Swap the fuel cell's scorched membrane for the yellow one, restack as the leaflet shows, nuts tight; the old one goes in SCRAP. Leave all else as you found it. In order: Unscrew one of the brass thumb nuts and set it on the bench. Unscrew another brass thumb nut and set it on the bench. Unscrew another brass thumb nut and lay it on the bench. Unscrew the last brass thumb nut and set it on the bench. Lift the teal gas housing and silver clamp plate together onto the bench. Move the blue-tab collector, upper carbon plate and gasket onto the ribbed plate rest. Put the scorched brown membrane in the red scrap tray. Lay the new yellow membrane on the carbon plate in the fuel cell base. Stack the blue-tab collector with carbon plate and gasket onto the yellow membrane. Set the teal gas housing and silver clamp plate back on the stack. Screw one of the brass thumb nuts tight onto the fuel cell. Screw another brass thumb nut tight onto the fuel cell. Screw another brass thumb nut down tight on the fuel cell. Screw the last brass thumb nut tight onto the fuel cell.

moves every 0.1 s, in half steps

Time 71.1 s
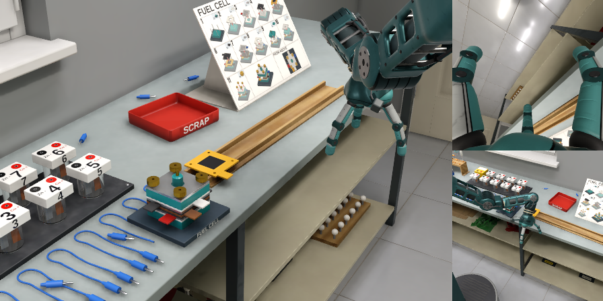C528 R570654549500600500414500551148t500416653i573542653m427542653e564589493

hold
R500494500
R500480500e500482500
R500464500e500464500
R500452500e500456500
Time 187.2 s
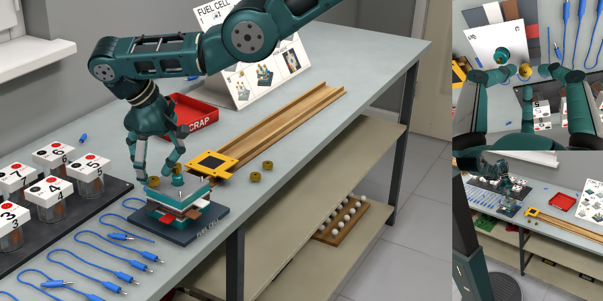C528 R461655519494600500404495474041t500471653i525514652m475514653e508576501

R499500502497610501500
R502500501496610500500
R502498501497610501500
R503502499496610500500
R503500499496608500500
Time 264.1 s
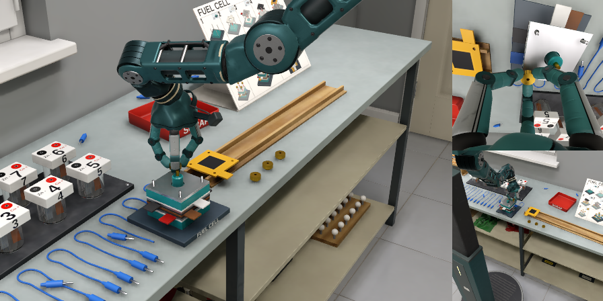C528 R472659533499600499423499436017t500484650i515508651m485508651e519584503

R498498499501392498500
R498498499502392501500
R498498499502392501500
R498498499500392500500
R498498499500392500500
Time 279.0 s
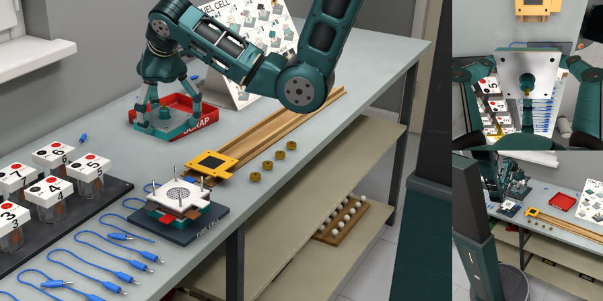C528 R466639546500600499541499409094t500441653i550529653m457525653e531603508

R467498602i477481496m516486496
R468498600i477481496m516486497
R469504599i477481496m515486497
R474522580i477481496m515486496
R480542558i478481496m515485496
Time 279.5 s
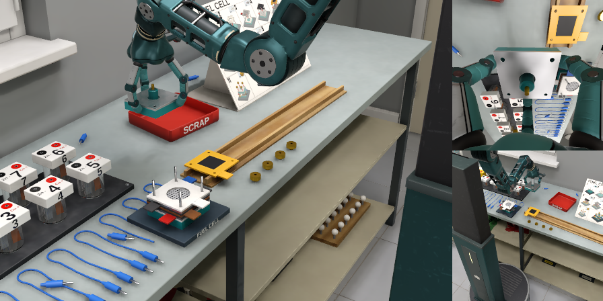C528 R458641572500600499541499409094t500441653i550529653m457525653e519597522

R489570533i478481496m515485497
R494590513i478480496m515485497
R499602502i478480496m515485497
R499606497i478480496m515485497
R499602497i478480496m515485497
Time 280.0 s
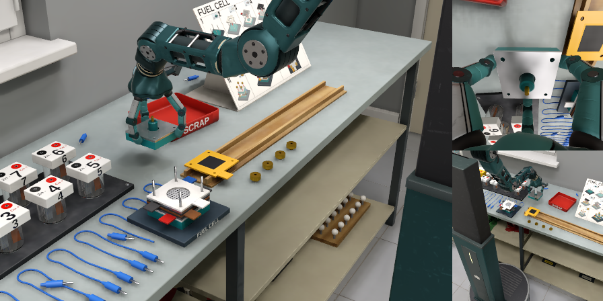C528 R457665578500600499541499409094t500441653i550529653m457525653e517594525

R499586497t500519499i478480496m514485497
R499558497502498501500i478480496m514485496
R500532496i478480496m514485496
R499512497i478480496m514485496
Ri479480496m514485497
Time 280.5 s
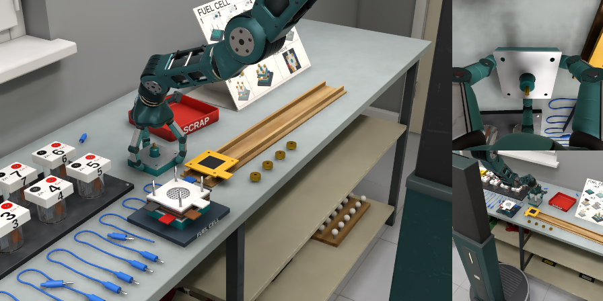C528 R456679578500600500541500409094t500441653i550529653m458524652e511590528

Ri479480496m514485497
R501500498t500520499i479480496m513485497
Ri479480496m513485497
R501502498t500515499i483486498m511490498
Rt500505500i494495500m503496500
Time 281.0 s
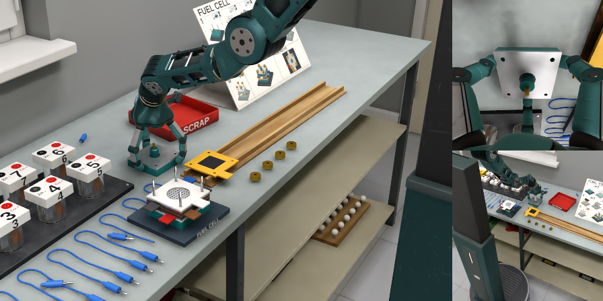C528 R456679577500600500541500409094t500441653i550529653m457525652e512590528

Rt500499500i501500500m499500500
Rt500499500m499501500
Rt500498500i501501500m498501500
Rt500498500i501501500m498501500
R500500500t500495500i505503500m494503500
Rt500491500i509505500m486508500
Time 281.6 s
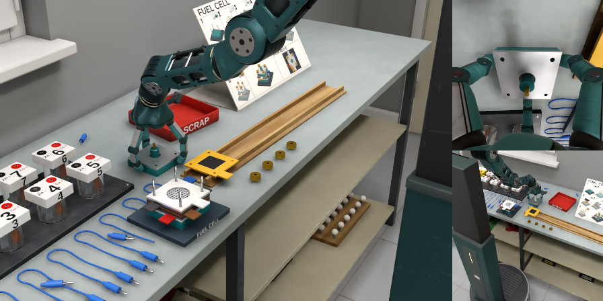C528 R456680577500600500541500409102t500437653i553531653m454527653e511590528

R499494502t500493500i507504500
R499472502t500498500i502501500
R500444500
R500418500t500502500
R501400498
